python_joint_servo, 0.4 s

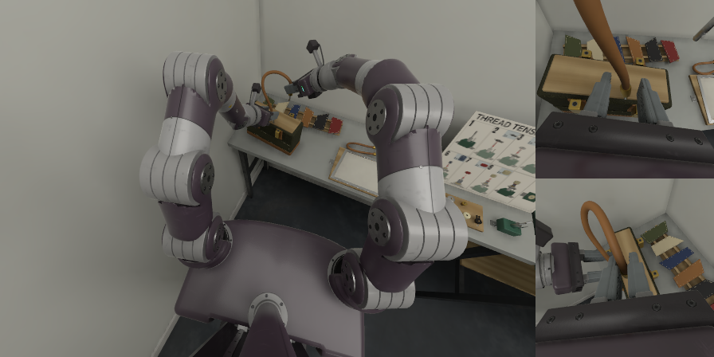R joints -14 23 30 65 61 37 93, 608 69 341, 42 65 -63, 84 -54 1, 15. L joints 4 25 30 98 136 35 22, 599 136 222, 75 -34 -56, -41 -91 1, 38. Torso joints 746. Base. Camera 7 15 802, 45 10 -89, 22 -98 0
right.servo_j([-0.245, 0.406, 0.522, 1.139, 1.073, 0.642, 1.626])
right.gripper.move(0.015)
left.servo_j([0.063, 0.434, 0.530, 1.717, 2.379, 0.602, 0.388])
left.gripper.move(0.038)
torso.move(0.746)
base.move(0.000, 0.000, 0.000)

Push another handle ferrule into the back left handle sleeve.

right.servo_j([-0.245, 0.406, 0.522, 1.139, 1.074, 0.644, 1.625])
right.gripper.move(0.000)
left.servo_j([0.056, 0.441, 0.528, 1.706, 2.386, 0.596, 0.388])
